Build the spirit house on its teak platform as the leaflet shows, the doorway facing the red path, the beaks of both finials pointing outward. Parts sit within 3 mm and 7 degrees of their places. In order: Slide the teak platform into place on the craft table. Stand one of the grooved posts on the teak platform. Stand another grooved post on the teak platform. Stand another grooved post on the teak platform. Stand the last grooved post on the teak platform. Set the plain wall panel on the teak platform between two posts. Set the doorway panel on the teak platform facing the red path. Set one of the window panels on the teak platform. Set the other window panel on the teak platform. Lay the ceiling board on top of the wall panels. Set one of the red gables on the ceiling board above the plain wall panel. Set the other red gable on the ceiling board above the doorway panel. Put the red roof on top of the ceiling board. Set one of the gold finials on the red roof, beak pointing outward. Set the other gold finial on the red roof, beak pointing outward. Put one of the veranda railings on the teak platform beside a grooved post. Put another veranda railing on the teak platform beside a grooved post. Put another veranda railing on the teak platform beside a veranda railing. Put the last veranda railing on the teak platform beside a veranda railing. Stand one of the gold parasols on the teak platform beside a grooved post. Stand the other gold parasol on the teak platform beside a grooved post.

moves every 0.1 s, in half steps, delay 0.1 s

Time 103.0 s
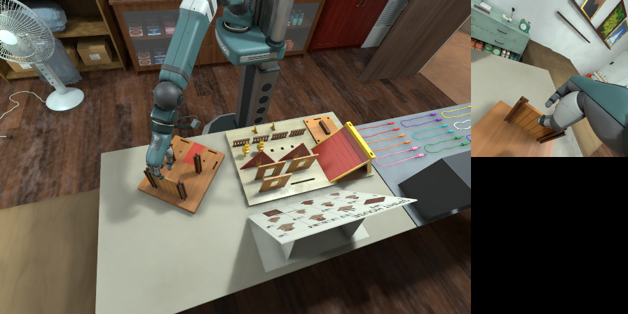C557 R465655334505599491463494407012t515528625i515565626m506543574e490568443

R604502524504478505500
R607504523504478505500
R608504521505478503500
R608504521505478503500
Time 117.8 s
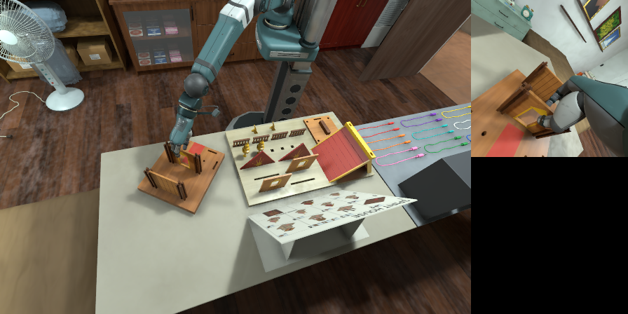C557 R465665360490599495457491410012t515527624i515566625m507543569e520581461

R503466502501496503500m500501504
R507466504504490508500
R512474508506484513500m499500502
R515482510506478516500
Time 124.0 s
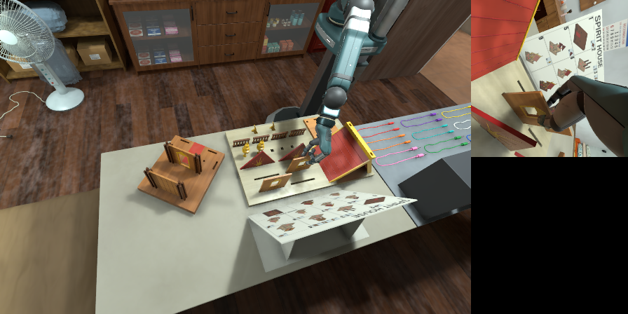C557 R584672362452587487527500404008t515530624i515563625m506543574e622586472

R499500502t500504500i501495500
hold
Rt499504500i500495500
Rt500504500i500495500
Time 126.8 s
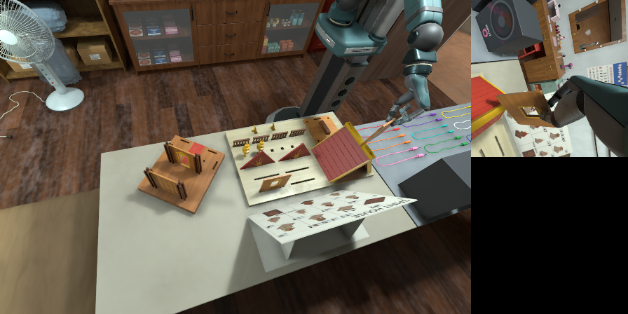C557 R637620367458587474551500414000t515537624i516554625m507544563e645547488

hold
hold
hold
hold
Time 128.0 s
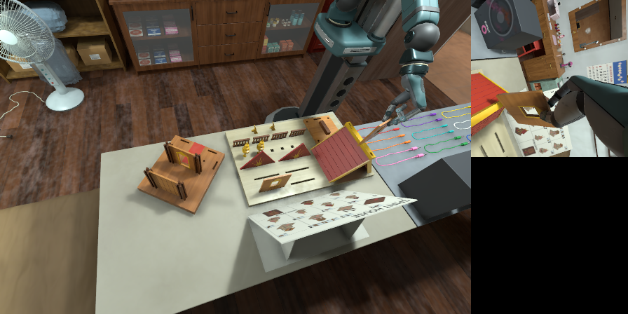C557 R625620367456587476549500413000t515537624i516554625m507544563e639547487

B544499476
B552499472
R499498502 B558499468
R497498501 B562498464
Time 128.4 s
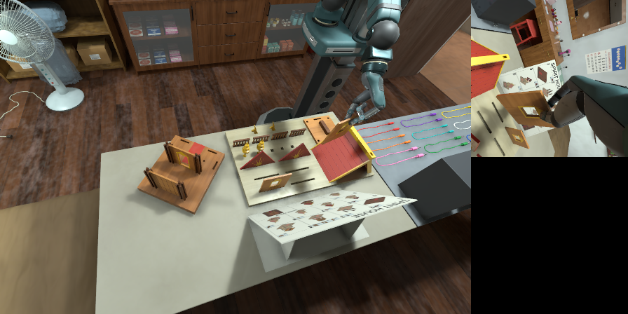C557 R585620367455587480541500409000t515537624i516554625m507544563e612547486

B564498462
B564498464
B561498466
B556498468
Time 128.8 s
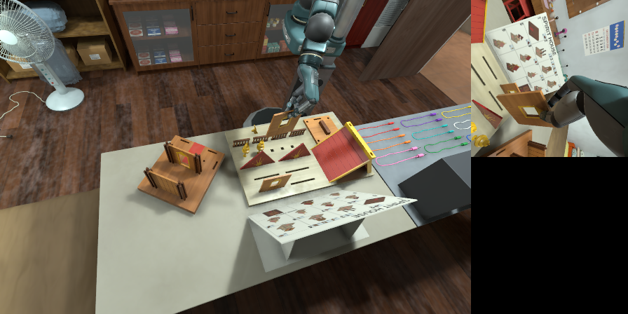C557 R542620371453587484531500405000t515537624i516554625m507544563e576547487

B549499472
B541499478
B531499482
R504498501 B519500489
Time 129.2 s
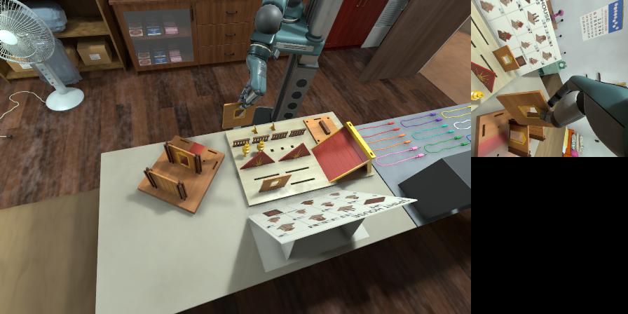C557 R508621378452587488524500403000t515537624i516554625m507544563e553547491

hold
Rt502507498i501494498m500501500 B503500500
B507500502
B514500504
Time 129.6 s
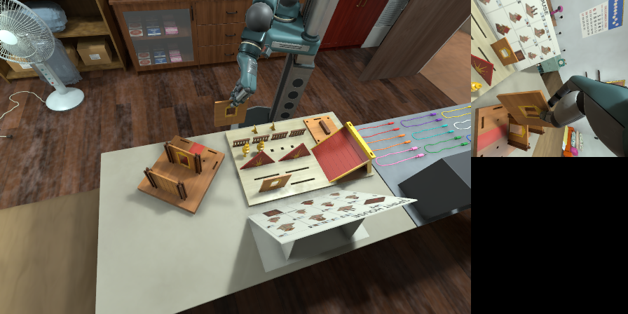C557 R508620377452587488524500403000t516537624i516554625m507545563e550547491

B520500507
B525500510
B529500513
B535500515
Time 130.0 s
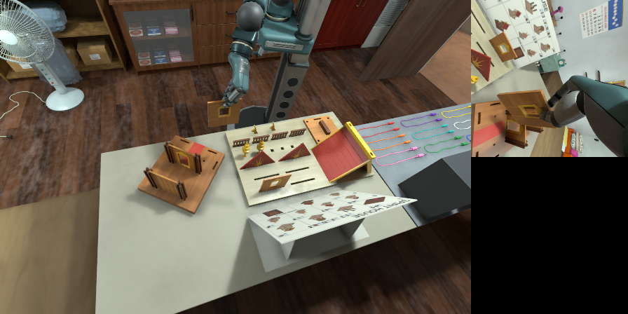C557 R500620376452587486527500404000t516537624i516554625m507545563e541547491

B540500517
B544501518
B549501520
R503500499 B553501520
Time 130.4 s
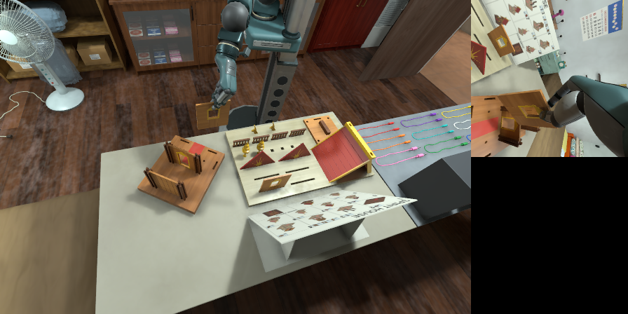C557 R492620373453587484532500405000t516537624i516554625m507545563e525547489

B556501521
B560501523
B563501525
B566502526
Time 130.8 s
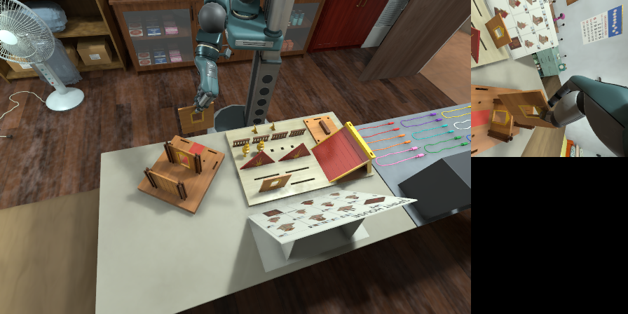C557 R478620368454587481538500408000t516537624i516554625m507545563e504547486

B568502527
B570502526
B571502526
B572502527
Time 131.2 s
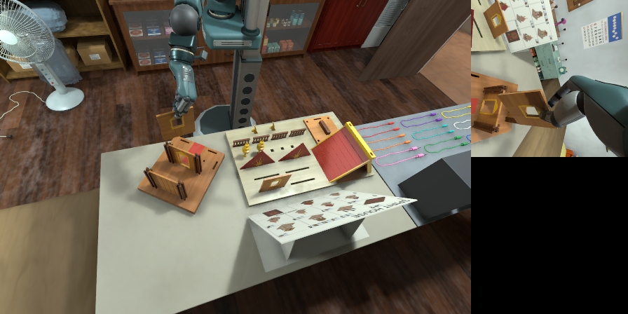C557 R463620361456587477546500411000t516537624i516554625m507545563e479547481

B573502528
B574502528
B574502528
B573502527
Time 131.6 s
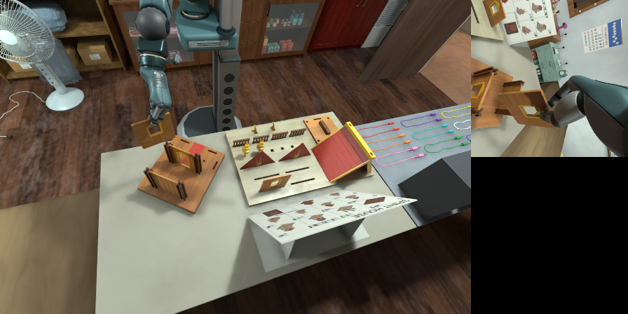C557 R446620350459587473554500416000t516537624i516554625m507545563e453547473

B571502527
B569502526
B568502525
B566502524
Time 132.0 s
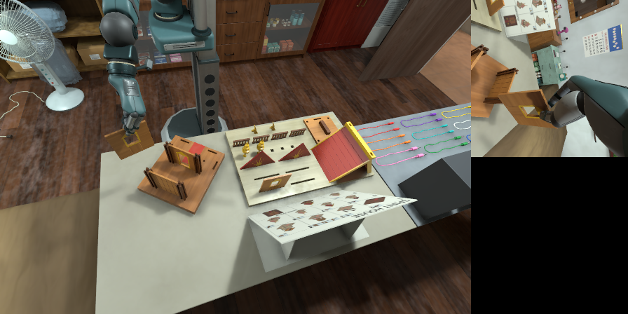C557 R434620342461587470560500420000t516537624i516554625m507545563e429547463

B563502524
B559501522
B556501520
B552501520
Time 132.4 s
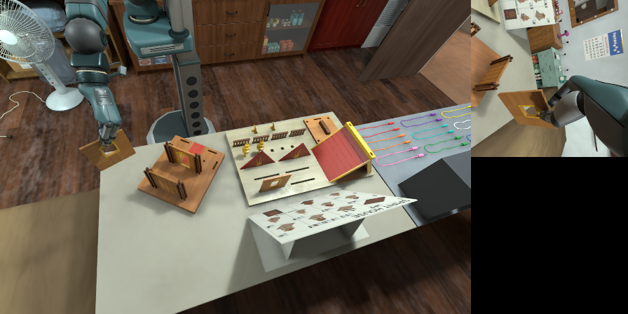C557 R422620333463587467566500425000t516537624i516554625m507545563e409547453

B548501519
R500498500 B544501517
R499500502 B539501515
R499500502 B534501512
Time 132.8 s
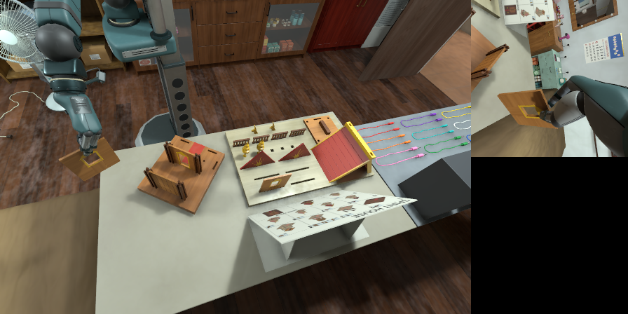C557 R414621324465587465570500429000t516537624i516554625m507545563e395547445

Rt500507498 B529501510
B524500508
B518500506
B513500505
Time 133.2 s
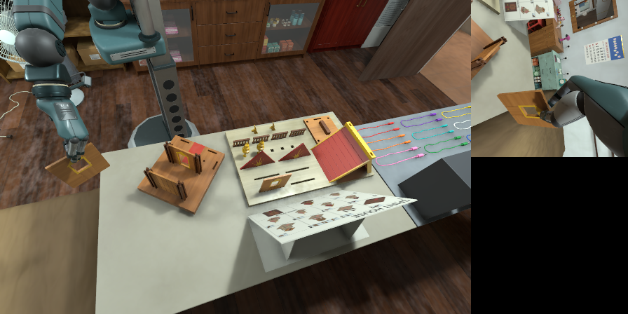C557 R409621321466587464572500430000t515538624i516554625m507545563e386547440

B507500504
hold
hold
hold
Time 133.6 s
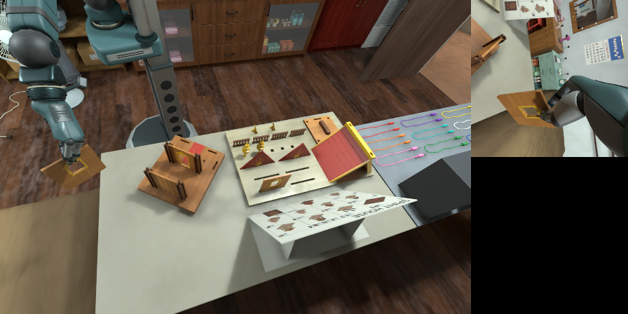C557 R409620320466587464572500431000t515538624i516554625m507545563e385547439

hold
hold
R522502507500496500500
R547506517500492500500
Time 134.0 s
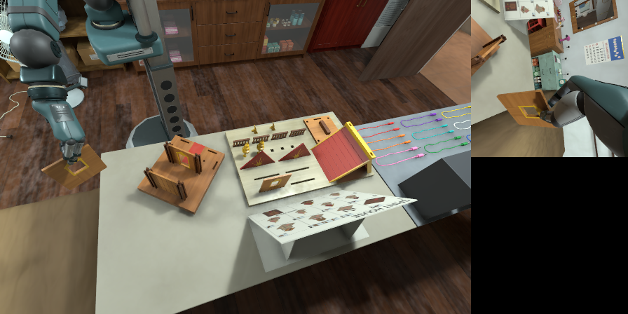C557 R412621321466587463573500432000t515538624i516554625m507545563e386547439

R570512525498488499500
R584514529498486499500
R593514530498484499500
R597516531498484499500
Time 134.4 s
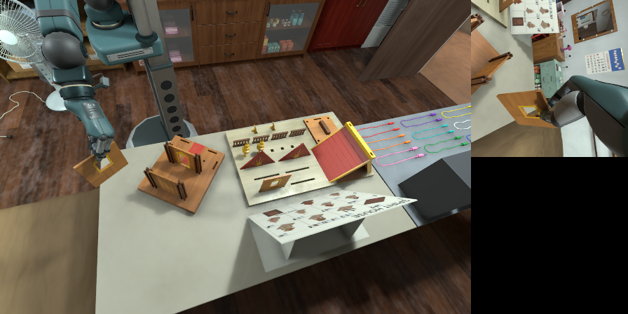C557 R428624326470586459579499439000t515538624i516554625m507545563e392546441

R597516531498484499500
R598516534500484500500
R599514535498484499500
R598514534498484499500
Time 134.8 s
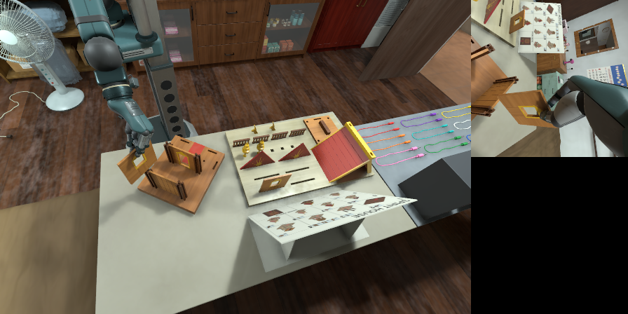C557 R449627333475586455586498449000t515538624i516554625m507545563e400549442

R599516532498484499500
R597514531498486499500
R585512528498488499500
R568512524498490499500
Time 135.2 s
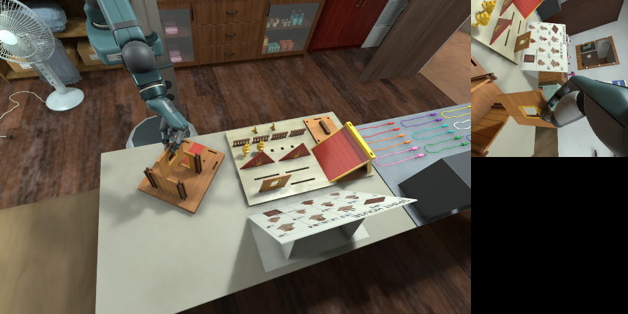C557 R470630339481586452591497459000t515538624i516554625m507545563e408553443

R544518517498492499500
R522520510
R508514506
R503506502
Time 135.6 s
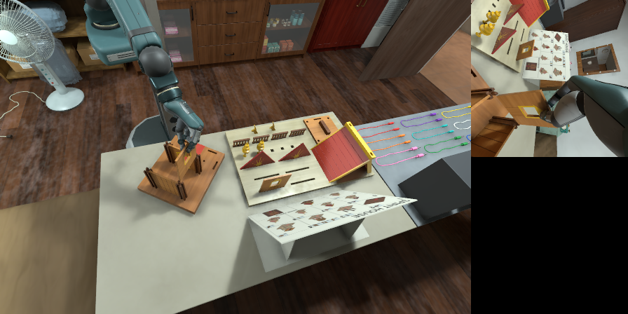C557 R476634341483585451592497462000t515538624i516554625m507545563e411555443

R500502500
hold
hold
hold
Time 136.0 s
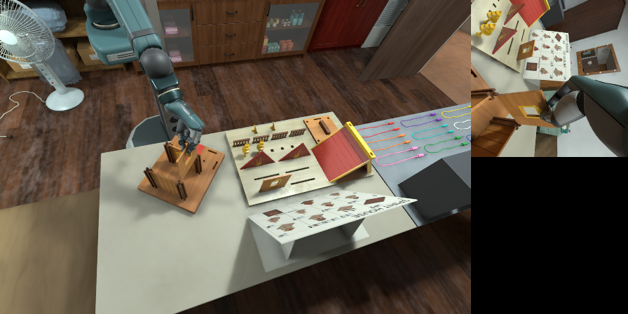C557 R476635341483585451592497462000t515538624i516554625m507545563e411556442

R496500502
R496502502498502499500
R496506502
R497510501
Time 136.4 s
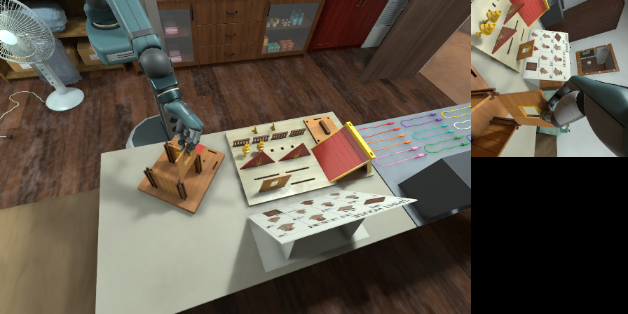C557 R475635341483585451592496462000t515538624i516554625m507545563e411555443

R498512499500500500500
R500512500
R499510502
R499508502
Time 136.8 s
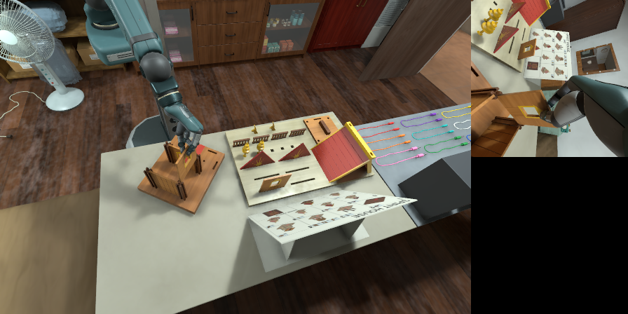C557 R475638341483585450592496462000t515538624i516554625m507545563e411556442

R500506500
hold
hold
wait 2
R499516502
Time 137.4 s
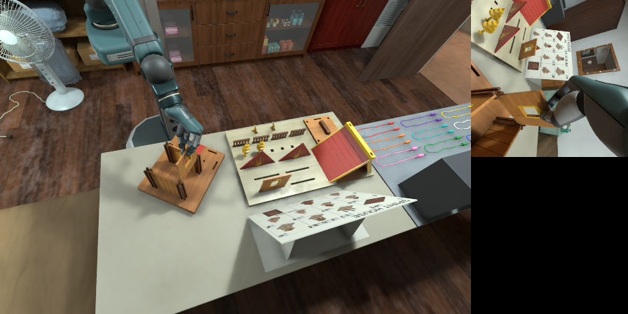C557 R475639341483585451592496462000t515538624i516554625m507545563e411557442

R497532501
R498540499
R498540499
R497544501
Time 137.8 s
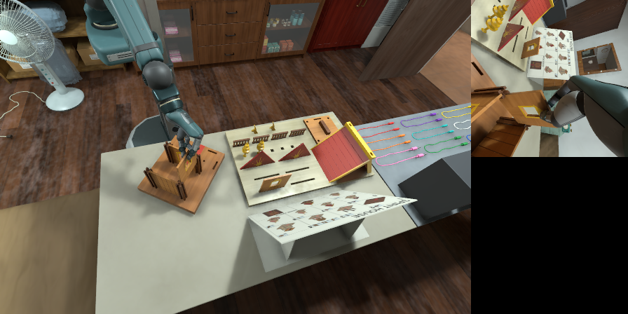C557 R475646341483585451592496461000t515538624i516554625m507545563e412560440

R497550501
R498552499
R497554501
R499548502
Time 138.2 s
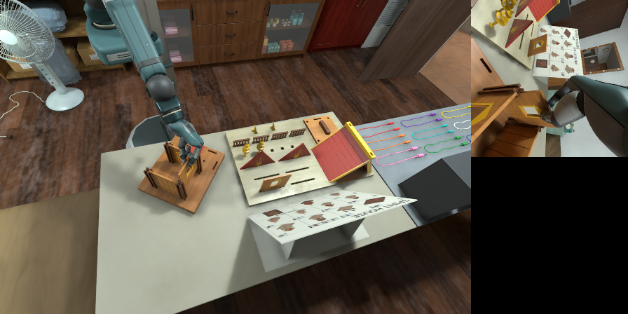C557 R475658341483585451592496461000t515538624i516554625m507545563e414566437

R499540502
R500530500
R500520500
R500512500
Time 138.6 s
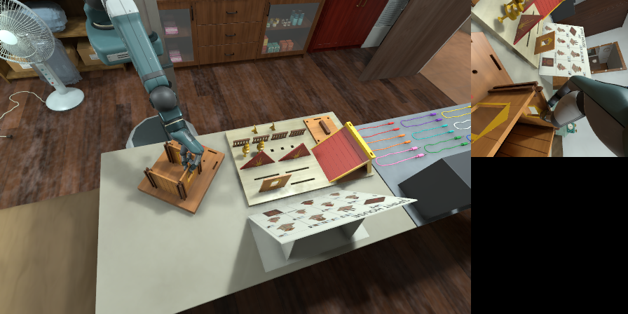C557 R475665341483585451592496461000t515538624i516554625m507545563e415570436

R500504500
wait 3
Rt501503499i501497499
Rt501500500i500499500
Rt500498500i500502500
Rt500496500i499504500
Rt500491500i499510499m500500502
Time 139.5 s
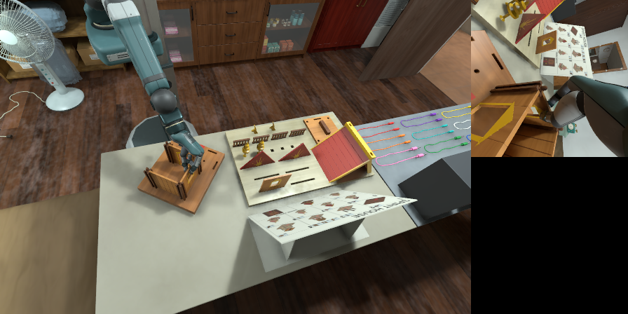C557 R475666341483585450592496461000t515536624i516555625m507545563e415571436

Ri499510500m500498507
Rt500495500i499507500m500499504
Rm500499507
R499490502m499500505
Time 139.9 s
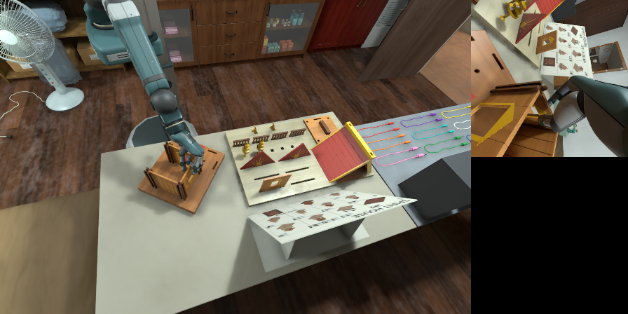C557 R475666341483585450592496461011t515528624i515565625m507544568e415571436

R499472502m499500505
R501456498503502499500
R506450494507504497500m500500502
R516460484512510496500
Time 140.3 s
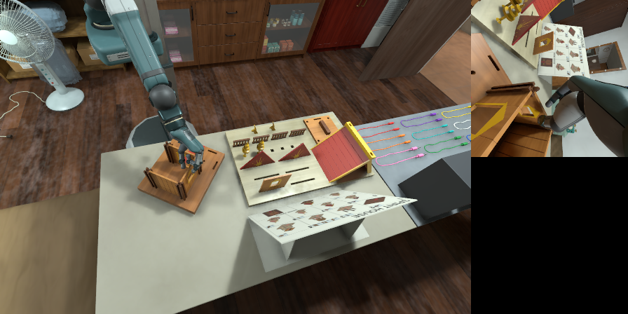C557 R475658340483586453591496460012t515528624i515566625m506544573e414567437

R528480473522516493500
R532496466526522491500
R531500468524522492500
R522500478516516494500
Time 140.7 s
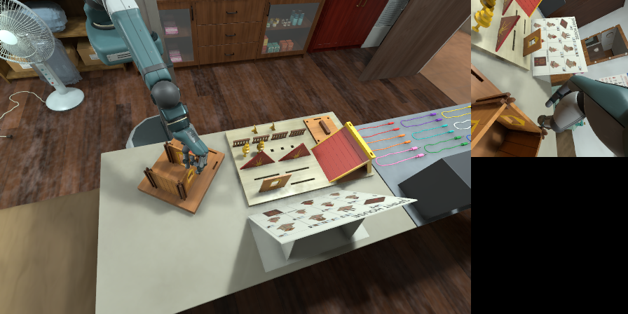C557 R481656335482593469586499448012t515528624i515566625m506543574e417581433

R511498491
hold
R500498500500500500500
hold
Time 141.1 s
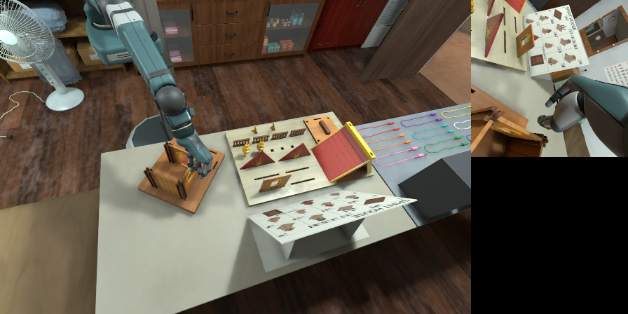C557 R483656333483595475583500444012t515528624i515566625m506543574e418586432

hold
B499500499
B495500497
B489500495
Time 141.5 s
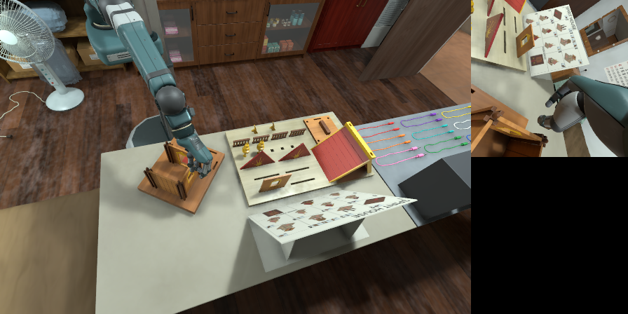C557 R483656333483595475583500444012t515528624i515566625m506543574e418586432

B484500492
B479500490
B473500487
B468500485
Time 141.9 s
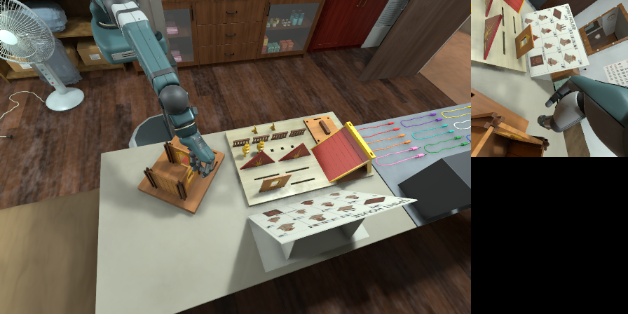C557 R485656334482595475581500442012t515528624i515566625m506543574e424586435

B463501482
B459501480
R497500501 B454501479
B450501478
